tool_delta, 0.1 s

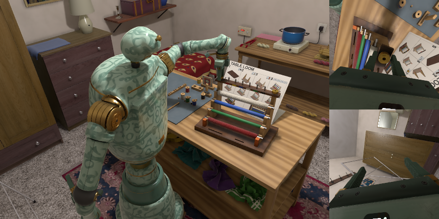R -531 981 859, -52 -40 75, 10 85 52, 110. L 286 699 1345, 0 100 -1, 49 1 87, 38. Base. Camera 1767, -4 56 83, 100 7 0

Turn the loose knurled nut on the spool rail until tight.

R500500500500500500500 L500500500500500445500
